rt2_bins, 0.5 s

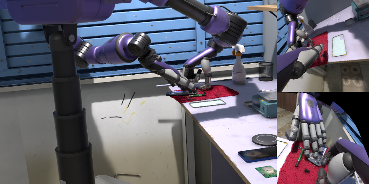R 636 -315 10, -18 -10 -98, -47 88 0, 1, tips 29 62 196, 31 103 198, 11 76 130, -17 70 116, -37 68 104. L 385 -294 5, -6 2 -100, -98 20 6, 52, tips 97 -182 130, 47 -251 169, 8 -269 178, -31 -254 171, -70 -215 149. Camera -1068 -1310 526, 75 62 -25, 62 -78 -7

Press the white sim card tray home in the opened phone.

0 127 127 128 128 128 128 253 128 128 128 129 128 129 127 128 129 128 128 128 128 128 128 128 128 128 128 128 128 180 128 128 128 128 128 128 128 128 128 128 128 128 128 128 128
